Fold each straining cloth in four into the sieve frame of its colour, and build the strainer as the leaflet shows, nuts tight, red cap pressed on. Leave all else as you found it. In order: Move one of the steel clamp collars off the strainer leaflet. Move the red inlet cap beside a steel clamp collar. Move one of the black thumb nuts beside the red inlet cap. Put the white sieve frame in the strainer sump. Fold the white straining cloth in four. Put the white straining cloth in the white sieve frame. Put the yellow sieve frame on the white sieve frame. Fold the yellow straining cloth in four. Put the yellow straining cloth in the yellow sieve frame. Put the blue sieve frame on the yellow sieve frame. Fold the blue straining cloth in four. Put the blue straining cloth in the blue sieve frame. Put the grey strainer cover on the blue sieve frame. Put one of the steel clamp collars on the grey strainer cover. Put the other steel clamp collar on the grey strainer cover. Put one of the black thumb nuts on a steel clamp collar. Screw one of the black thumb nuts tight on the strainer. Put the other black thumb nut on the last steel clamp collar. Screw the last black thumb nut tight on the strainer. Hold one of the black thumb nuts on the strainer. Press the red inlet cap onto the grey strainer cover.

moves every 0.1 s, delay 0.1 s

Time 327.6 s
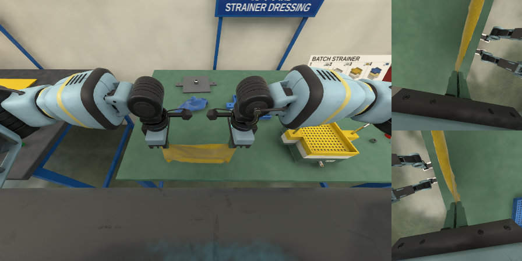C555 R534609307500600500500500600002e610549295 L475609307500600500500500400002e399555297 E500554

R500504497 L500504497
hold
L500500500
hold
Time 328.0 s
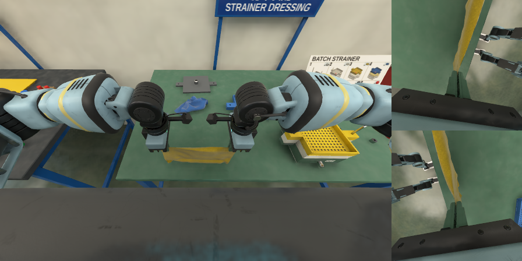C555 R534610306500600500500500600002e610551295 L475610306500600500500500400002e398557297 E500554

hold
hold
hold
hold
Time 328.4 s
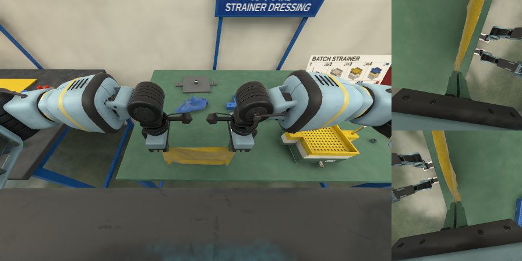C555 R534610306500600500500500600002e610551295 L475610306500600500500500400002e398556297 E500554

hold
hold
hold
R500502502499500500500 L500502502
